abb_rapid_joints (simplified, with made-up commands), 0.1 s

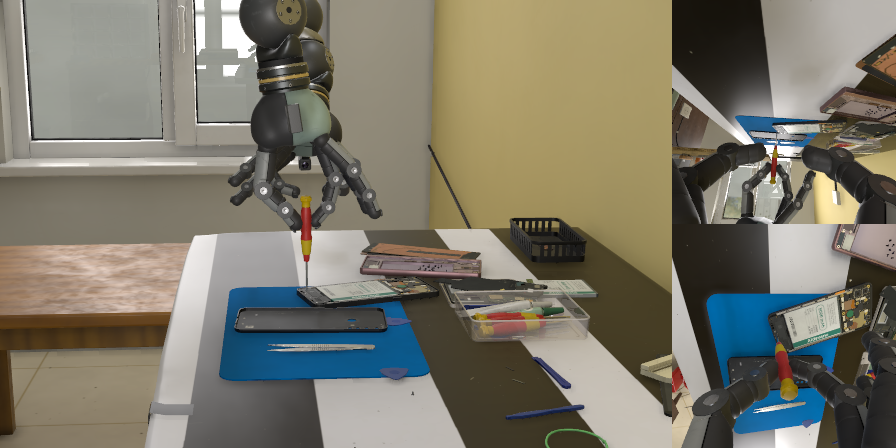R joints 96 -15 -120 107 -66 -9 -156, 337 72 804, 15 -7 -99, 98 12 14, 6, tips 0 -12 144, 23 78 145, 0 11 146, -23 78 145. L joints 74 81 -117 111 -30 24 -64, 348 270 788, 0 -71 -71, 100 0 0, 29, tips 0 24 129, 23 -102 129, 0 -23 131, -23 -103 129. Torso joints 729. Base. Camera 321 -1054 1051, 4 97 -22, 100 -4 0
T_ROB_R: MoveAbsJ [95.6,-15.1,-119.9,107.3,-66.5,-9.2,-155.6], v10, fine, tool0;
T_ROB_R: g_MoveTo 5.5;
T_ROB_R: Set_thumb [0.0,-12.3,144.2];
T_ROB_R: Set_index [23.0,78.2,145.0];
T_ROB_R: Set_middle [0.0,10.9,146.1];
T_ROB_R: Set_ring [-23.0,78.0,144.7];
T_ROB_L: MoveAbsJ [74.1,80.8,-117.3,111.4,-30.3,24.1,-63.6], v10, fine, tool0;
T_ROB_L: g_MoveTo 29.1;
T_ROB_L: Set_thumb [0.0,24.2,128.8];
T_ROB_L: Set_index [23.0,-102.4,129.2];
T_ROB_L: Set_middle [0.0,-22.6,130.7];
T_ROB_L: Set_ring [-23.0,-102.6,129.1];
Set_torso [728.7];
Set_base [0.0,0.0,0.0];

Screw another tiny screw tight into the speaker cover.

T_ROB_R: MoveAbsJ [94.9,-15.3,-120.6,106.9,-66.1,-9.8,-155.6], v50, fine, tool0;
T_ROB_R: g_MoveTo 0.0;
T_ROB_R: Set_thumb [0.0,5.5,135.6];
T_ROB_R: Set_index [23.0,77.9,145.1];
T_ROB_R: Set_middle [0.0,-20.4,127.4];
T_ROB_R: Set_ring [-23.0,78.3,144.6];
T_ROB_L: Set_thumb [0.0,24.1,128.8];
T_ROB_L: Set_index [23.0,-101.6,130.0];
T_ROB_L: Set_middle [0.0,-22.7,130.7];
T_ROB_L: Set_ring [-23.0,-102.6,129.2];
